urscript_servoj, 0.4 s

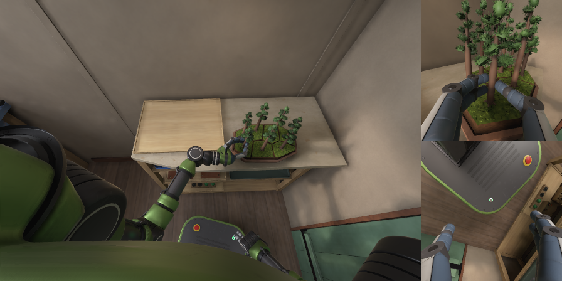R joints -52 -27 72 1 -74 2, 116 -173 527, 13 16 -98, 63 75 20, 126, tips 0 -75 146, 12 74 147, -12 74 147. L joints -12 -11 100 86 -67 4, 513 -40 945, 78 -63 -8, -63 -78 -1, 9, tips 0 14 145, 12 -13 147, -12 -13 146. Torso joints 636. Camera 97 16 1626, 50 12 -86, 24 -97 0
servoj([-0.9080, -0.4652, 1.2602, 0.0210, -1.2864, 0.0267]) # right
rq_move(0) # right
set_thumb([0.000, -0.075, 0.146]) # right
set_index([0.012, 0.074, 0.147]) # right
set_middle([-0.012, 0.074, 0.147]) # right
servoj([-0.2124, -0.1839, 1.7474, 1.5071, -1.1663, 0.0618]) # left
rq_move(236) # left
set_thumb([0.000, 0.014, 0.145]) # left
set_index([0.012, -0.013, 0.147]) # left
set_middle([-0.012, -0.013, 0.146]) # left
set_torso([0.636])

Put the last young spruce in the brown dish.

servoj([-0.2147, -0.1837, 1.7458, 1.5075, -1.1639, 0.0608]) # left
rq_move(193) # left
set_thumb([0.000, 0.025, 0.145]) # left
set_index([0.012, -0.025, 0.147]) # left
set_middle([-0.012, -0.024, 0.146]) # left
